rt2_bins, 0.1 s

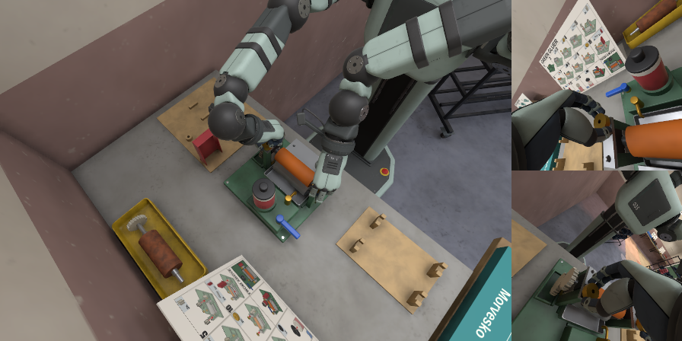R 541 -80 148, 2 0 -100, -97 26 -2, 20, tips 12 22 104, 21 54 105, 5 54 105, -8 34 52. L 541 88 149, 0 -1 -100, -85 -53 1, 22, tips 12 -22 104, 20 -55 105, 5 -57 105, -8 -34 53. Base. Camera 779 166 715, -26 -34 -90, -72 69 -5

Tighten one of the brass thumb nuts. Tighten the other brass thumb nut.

0 128 128 128 128 128 106 240 128 128 128 128 128 128 128 128 128 128 128 127 128 128 128 128 128 106 237 128 127 127 128 128 128 128 129 128 128 128 128 128 128 128
